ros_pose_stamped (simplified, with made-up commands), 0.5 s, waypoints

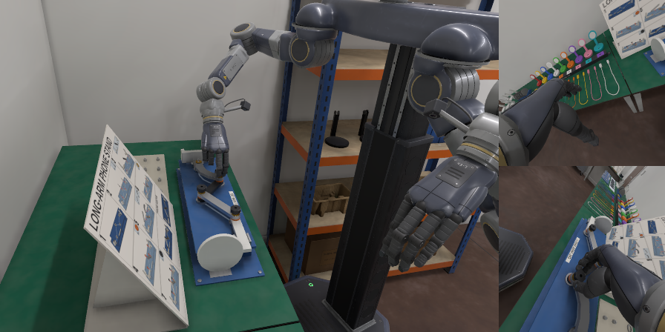R 362 -213 98, 0 0 -100, 30 95 0, 20, tips 15 29 124, 23 63 125, 6 65 125, -10 43 56, -22 42 51. L 337 397 280, 0 0 -100, -100 0 0, 96, tips 15 12 123, 21 -106 124, 4 -106 125, -13 -107 122, -28 -104 102. Base. Camera 781 628 613, -47 -75 -47, -87 50 6
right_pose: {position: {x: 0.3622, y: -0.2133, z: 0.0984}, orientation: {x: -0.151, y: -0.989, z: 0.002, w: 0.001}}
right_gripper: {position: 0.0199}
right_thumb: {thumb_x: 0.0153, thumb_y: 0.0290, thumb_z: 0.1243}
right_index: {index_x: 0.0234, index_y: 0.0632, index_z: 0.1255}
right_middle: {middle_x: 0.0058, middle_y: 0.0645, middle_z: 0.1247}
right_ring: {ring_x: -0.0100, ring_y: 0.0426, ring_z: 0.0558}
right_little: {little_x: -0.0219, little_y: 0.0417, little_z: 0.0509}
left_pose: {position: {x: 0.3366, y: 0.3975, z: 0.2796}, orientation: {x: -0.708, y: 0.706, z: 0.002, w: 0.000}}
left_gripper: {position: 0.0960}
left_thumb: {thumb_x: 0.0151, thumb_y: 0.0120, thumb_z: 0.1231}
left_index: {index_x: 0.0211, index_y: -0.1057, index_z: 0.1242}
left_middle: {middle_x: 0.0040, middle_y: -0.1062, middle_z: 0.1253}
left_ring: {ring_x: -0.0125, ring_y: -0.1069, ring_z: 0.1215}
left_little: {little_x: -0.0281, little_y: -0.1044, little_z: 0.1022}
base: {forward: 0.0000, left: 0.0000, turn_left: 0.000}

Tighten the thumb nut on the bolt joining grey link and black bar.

right_pose: {position: {x: 0.3630, y: -0.2130, z: 0.0980}, orientation: {x: -0.244, y: -0.970, z: 0.003, w: 0.002}}
right_gripper: {position: 0.0216}
right_thumb: {thumb_x: 0.0152, thumb_y: 0.0271, thumb_z: 0.1244}
right_index: {index_x: 0.0235, index_y: 0.0647, index_z: 0.1253}
right_middle: {middle_x: 0.0059, middle_y: 0.0662, middle_z: 0.1247}
right_ring: {ring_x: -0.0104, ring_y: 0.0427, ring_z: 0.0556}
right_little: {little_x: -0.0215, little_y: 0.0417, little_z: 0.0510}
left_pose: {position: {x: 0.3374, y: 0.3975, z: 0.2792}, orientation: {x: -0.708, y: 0.706, z: 0.002, w: 0.000}}
base: {forward: 0.0002, left: -0.0002, turn_left: 0.000}
